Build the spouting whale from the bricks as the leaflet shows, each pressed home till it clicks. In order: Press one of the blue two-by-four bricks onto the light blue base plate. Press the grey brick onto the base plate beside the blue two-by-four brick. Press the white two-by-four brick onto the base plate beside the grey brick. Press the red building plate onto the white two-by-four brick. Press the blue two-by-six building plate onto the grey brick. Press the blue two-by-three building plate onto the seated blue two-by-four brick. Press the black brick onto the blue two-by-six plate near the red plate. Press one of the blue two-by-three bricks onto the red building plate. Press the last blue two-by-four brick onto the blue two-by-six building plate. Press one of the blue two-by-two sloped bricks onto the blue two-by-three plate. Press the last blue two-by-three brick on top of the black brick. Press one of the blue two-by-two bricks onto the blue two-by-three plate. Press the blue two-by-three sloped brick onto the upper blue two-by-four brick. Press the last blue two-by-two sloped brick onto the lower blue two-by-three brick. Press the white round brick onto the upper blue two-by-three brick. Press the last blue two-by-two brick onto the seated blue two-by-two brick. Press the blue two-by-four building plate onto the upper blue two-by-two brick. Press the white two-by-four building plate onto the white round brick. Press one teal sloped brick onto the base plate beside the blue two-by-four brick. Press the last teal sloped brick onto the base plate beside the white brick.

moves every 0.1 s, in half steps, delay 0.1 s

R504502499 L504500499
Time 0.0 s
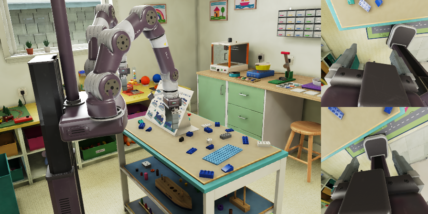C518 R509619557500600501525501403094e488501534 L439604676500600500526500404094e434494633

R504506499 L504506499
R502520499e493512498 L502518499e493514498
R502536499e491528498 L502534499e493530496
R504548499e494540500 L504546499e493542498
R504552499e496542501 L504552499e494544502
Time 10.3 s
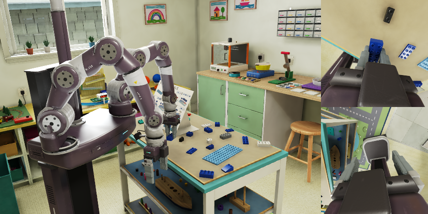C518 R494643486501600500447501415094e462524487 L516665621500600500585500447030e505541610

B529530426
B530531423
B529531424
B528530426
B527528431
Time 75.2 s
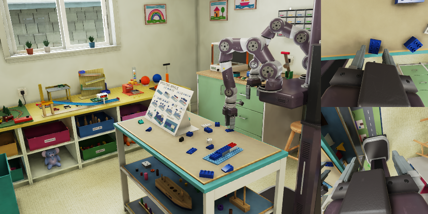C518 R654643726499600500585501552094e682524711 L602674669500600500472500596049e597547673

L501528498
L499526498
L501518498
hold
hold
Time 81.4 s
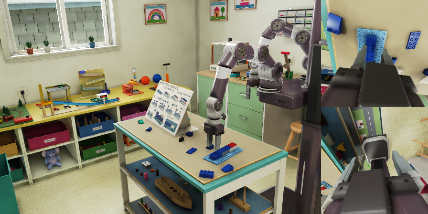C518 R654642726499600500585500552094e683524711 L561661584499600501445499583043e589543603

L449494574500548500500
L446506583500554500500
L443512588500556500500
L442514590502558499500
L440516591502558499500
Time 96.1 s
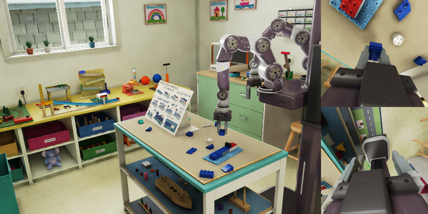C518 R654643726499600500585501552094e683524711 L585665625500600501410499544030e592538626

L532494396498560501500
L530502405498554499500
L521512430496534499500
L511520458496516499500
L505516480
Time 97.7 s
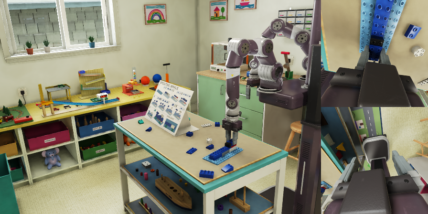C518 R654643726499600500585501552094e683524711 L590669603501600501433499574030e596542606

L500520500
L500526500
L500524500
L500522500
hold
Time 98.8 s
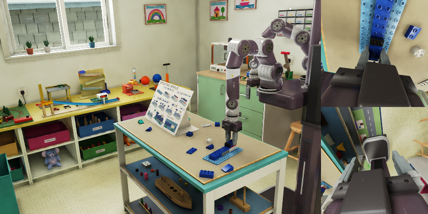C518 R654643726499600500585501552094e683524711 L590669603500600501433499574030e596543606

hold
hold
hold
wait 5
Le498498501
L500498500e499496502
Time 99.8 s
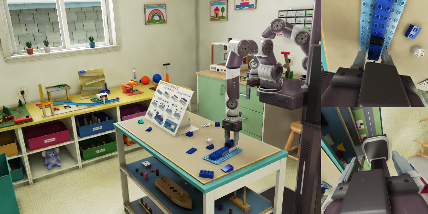C518 R654643726499600500585501552094e683524711 L590669603500600502433499574043e596543606

L499484498498498501500e505482505
Re500498500 L497466495496494501500e501462502
L489452482498478501500
Re502498499 L480448470500458500500e517452495
L467462453500442500500
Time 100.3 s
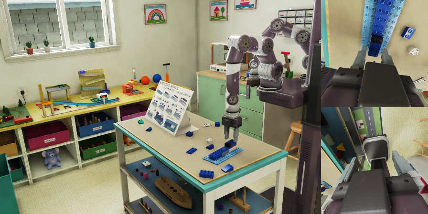C518 R654642726499600500585501552094e683524711 L588661600500600500426500567043e596534606

L450470439504428501506
L446488430504426501500
L447510425504428499500
L444516424506426498500
L445516426508426500500
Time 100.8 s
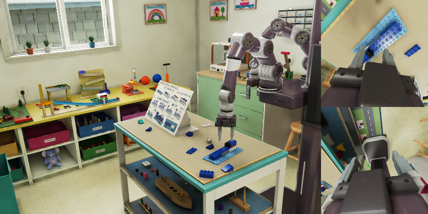C518 R654643726499600500585501552094e683524711 L576657583500600503400500510049e597538598

L447516425507426502500
L446516423503426503500
L444516422502426501500
L444516424502428501500
L444518424501428504500
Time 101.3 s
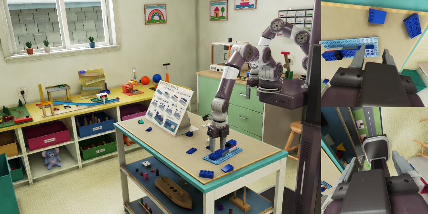C518 R654643726499600500585501552094e683524711 L561661563496600507417501444049e594551587

L444518424499428504500
L447522425499428502500
L450526431501436502500
L463532448499458502500
L477532467499480502500
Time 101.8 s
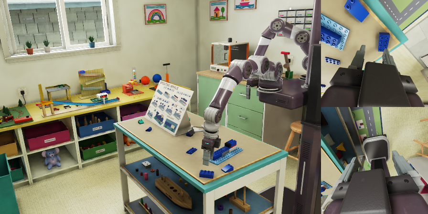C518 R654643726499600500585501552094e683524711 L547666544491600505465502406049e592571581

L490522484
hold
hold
L500502500498500501500
hold
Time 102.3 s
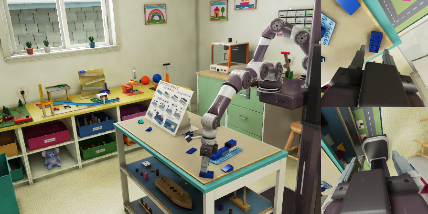C518 R654643726499600500585501552094e683524711 L545670541490599504470501405049e592576581

hold
L508502498
L514502496
L511502495
hold
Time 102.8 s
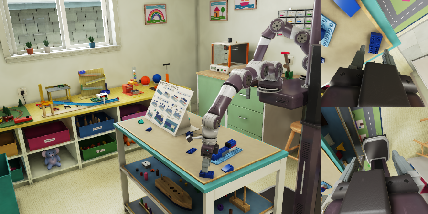C518 R654643726499600500585500552094e683524711 L547670540490599503470500405049e592575580

L500502500500498500500
hold
hold
L502510501
L502518501
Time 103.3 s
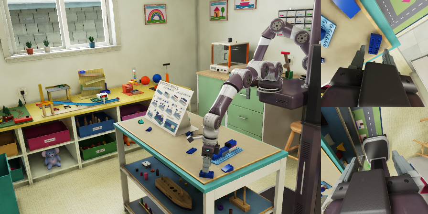C518 R654643726499600500585500552094e683524711 L547670540490599503470500404049e592575580

L501528502
L500536500
L500532500
L500522500501500502460
L500512500501500502460
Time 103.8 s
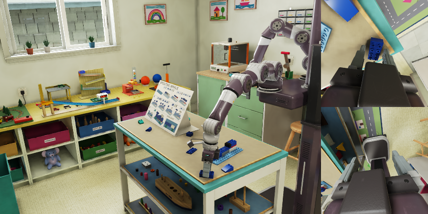C518 R654643726499600500585500552094e683524711 L547677540490599503470500404044e592582580

L502506499500500500469
L502506499
L500502500
L503488503500502500500
L504470507500506500500
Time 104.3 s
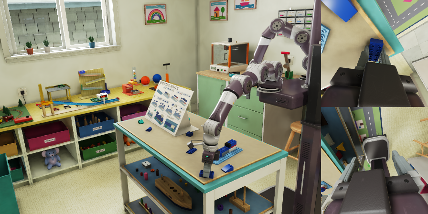C518 R654643726499600500585500552094e683524711 L547677541490599504470500405030e592581580

L512456520500526500500
L520456534500546500500
L527464545500562500500
L531474552499570498500
L532484556501572498500
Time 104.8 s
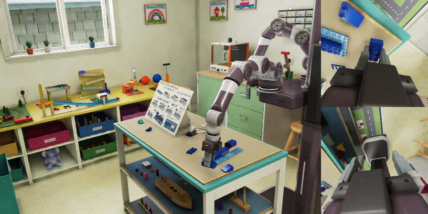C518 R654643726499600500585500552094e683524711 L552667550492599506433499426030e593563583

L532490558501572498500
L535496559502572499500
L535496559502574499500
L534496557499574498500
L534496557499572498500
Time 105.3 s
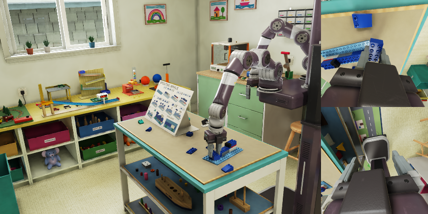C518 R654643726499600500585500552094e683524711 L561664565498599510401500484030e594553588

L534496557502572499500
L534498557502572499500
L534498555499572498500
L534500555499572498500
L534502555500570500500
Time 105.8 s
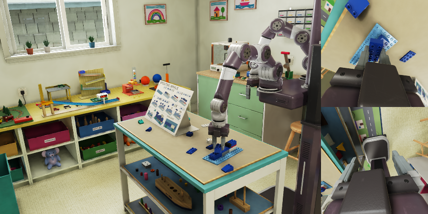C518 R654643726499600500585500552094e683524711 L570663580505599509413500549030e593545596

L531506554502562499500
L526516543502542499500
L518522528500520500500
L508516514500506500500
L503508505
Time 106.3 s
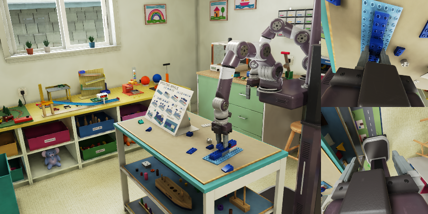C518 R654643726499600500585500552094e683524711 L575666590507599507434500575030e592544600

hold
hold
L507506502499500498500
L510510508
L508514506
L504512501
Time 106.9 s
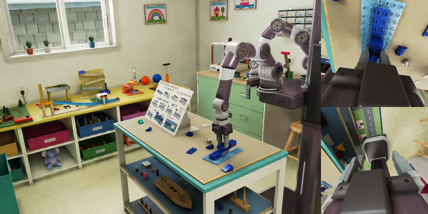C518 R654643726499600500585501552094e683524711 L577667591508599507434500575030e592546600

L502508499
L500506500
L500512500
L500520500
L500528500
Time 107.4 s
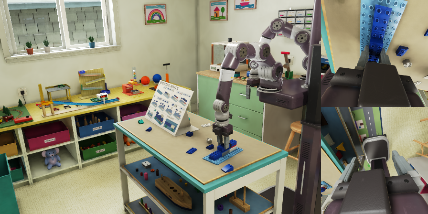C518 R654643726499600500585501552094e683524711 L577669591508599507433500575030e591547600

L500534500
L500532500
hold
hold
L500518500
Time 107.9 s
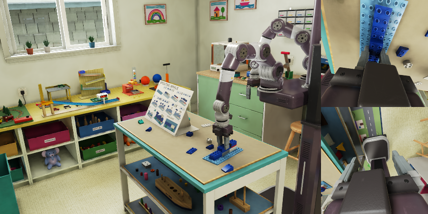C518 R655643726499600500585501552094e683524711 L577669591508599507433500575030e591547600

L500504500502500499513
L500500500
hold
L502500499
L502498499
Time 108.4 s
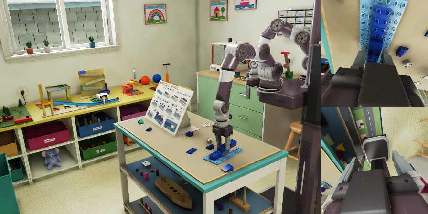C518 R654642726499600500585501552094e683524711 L577669591509599508433500575043e591547600

L500482500
L498462501498502501500
L491442506497512503500
L480432512497522505500
L464442520497528505500
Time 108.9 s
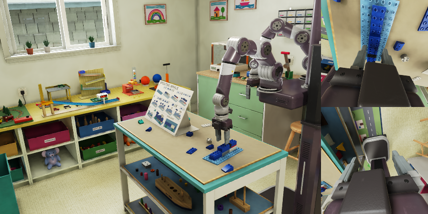C518 R654642726499600500585500552094e683524711 L575657592507600505440500580043e595537605

L450462530495530505506
L432486541496532507500
L417506547496534509500
L409518554497538511500
L404524557497540511500
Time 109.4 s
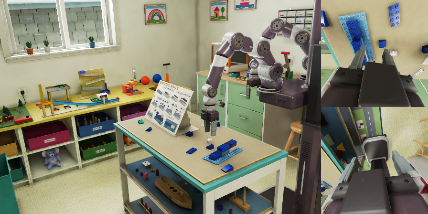C518 R654642726499600500585501552094e683524711 L556654603501600500467501594049e589537616

L402526558499542513500
L400526560500544515500
L400526560500542515500
L401526562502542514500
L403526562504542514500
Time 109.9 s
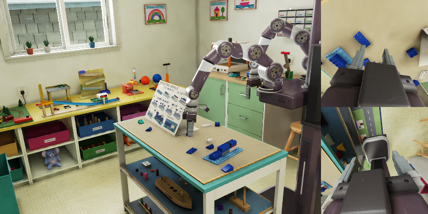C518 R654643726499600500585501552094e683524711 L529660619490600500506500600049e578549626

L402526560504542514500
L402524560504542514500
L406524559504540514500
L428520546503528510500
L452514530502514506500
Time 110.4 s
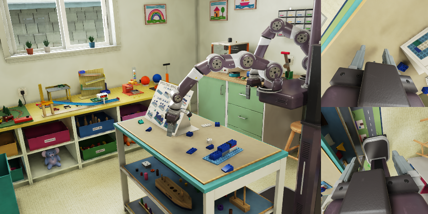C518 R654643726499600500585501552094e683524711 L505665633483598507539500592049e570567633

L475508515
hold
hold
hold
hold
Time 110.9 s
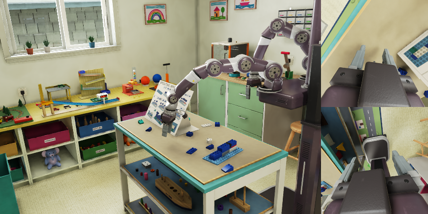C518 R654643726499600500585501552094e683524711 L502666635481598508541500591049e570571634

hold
B506500500
B518500500
B531499501
L497504505500500500500 B542499501
B550499501
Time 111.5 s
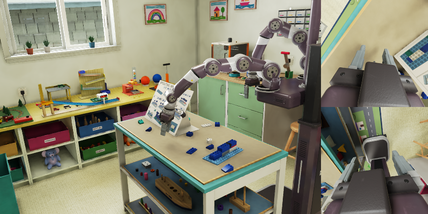C518 R650642733499600501585500552094e677524721 L498666643481598508541500591049e564570644

B557499501
L500504500 B561499501
B562499501
B560499501
B555499502
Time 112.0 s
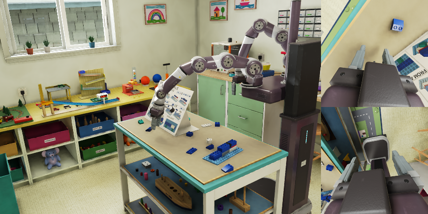C518 R633643761499600500585501552094e660524748 L482666669481598508541500591049e548570670

B548499502
B538499501
B527499500
B515500500
hold
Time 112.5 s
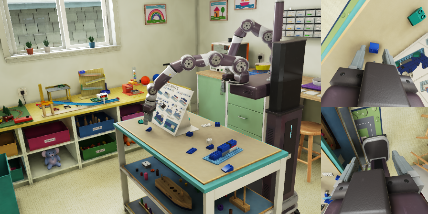C518 R622643779499600500585501553094e651524764 L471666687481598508540500592049e539570686

hold
hold
hold
hold
L501510496
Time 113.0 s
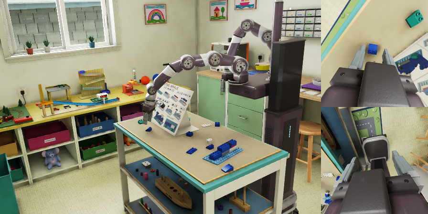C518 R622643779499600500585501553094e651524764 L471666687481598508540500592049e539570686

L504514493
L504518493
L504518493
hold
L499506498
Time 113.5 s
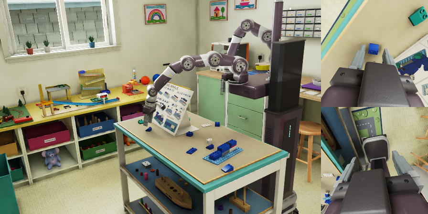C518 R622643779499600500585501553094e651524764 L472669686481598508540500592049e539572685

hold
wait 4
L498504499
hold
hold
hold
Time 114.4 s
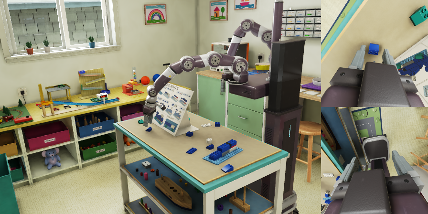C518 R622643779499600500585501553094e651524764 L472669686481598508540500592049e538572685

L499512498
L499522498
L499532498
L499538498
L499536498
L498526499
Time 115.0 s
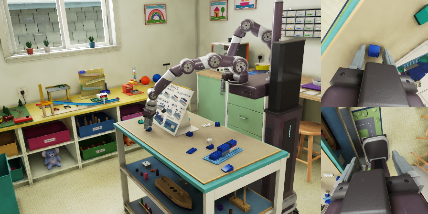C518 R622643779499600500585501553094e651524764 L473676685481598508540500592049e538579685

L498514499
hold
hold
L500504500500500500460
L499504498500500500460
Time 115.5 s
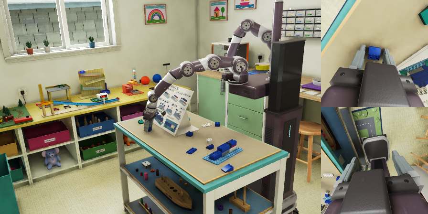C518 R622643779499600500585501553094e651524764 L472678685481598508540500592040e538580685

L499504498500500500460
hold
L499500498
L503486495
L510470485
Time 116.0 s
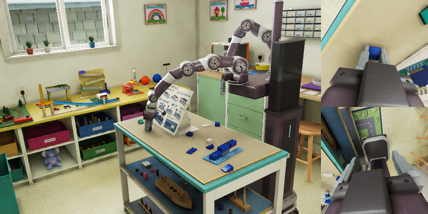C518 R622643779499600500585501553094e651524764 L473676685480598508540500592030e538578685

L531464463499494498500
L550466439499486498500
L564474423499478498500
L572484414501474498500
L574490412499472498500
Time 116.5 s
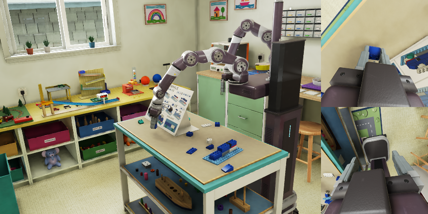C518 R622643779499600500585501553094e651524764 L486668670479598506527500596030e543561676

L574492412499470498500
L574492412499470498500
L575492411499470498500
L575492409499470498500
L574492412499470498500
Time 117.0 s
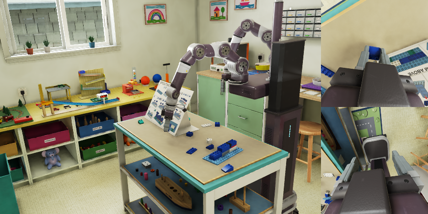C518 R622643779499600500585501553094e651524764 L506665647479598500500500600030e553550662

L575492411499470498500
L575492411499470498500
L575494411499472498500
L574494412499472498500
L575492411500470500500
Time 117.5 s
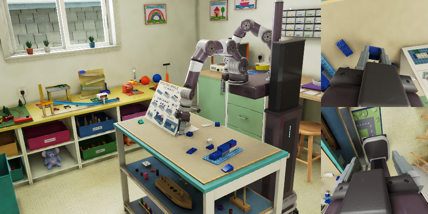C518 R622643779499600500585501553094e651524764 L526661624480598495474500597030e565545649

L575492411500470500500
L575492411499470498500
L575492411499470498500
L575492411499470498500
L575492411498470499500
